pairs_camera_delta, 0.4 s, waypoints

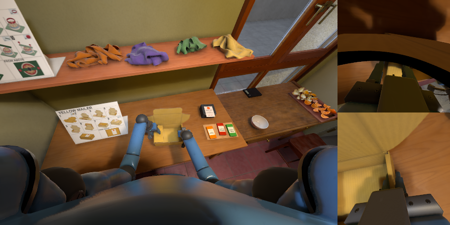R 112 163 961, -4 4 100, 100 -5 4, 13. L -103 162 896, 31 52 80, 95 -22 -22, 50. Base. Head 0 56. Camera 914, 0 -56 -83

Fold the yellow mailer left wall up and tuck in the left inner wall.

R: position x=+1 y=+4 z=+9 rotation rx=+0.8 ry=-0.3 rz=+1.0 grip=-13 | L: position x=-9 y=+7 z=+17 rotation rx=+4.4 ry=-14.9 rz=+9.2 | base forward=+0 left=+0 turn_left=-0.1 | head pan=+0.1 tilt=+0.0
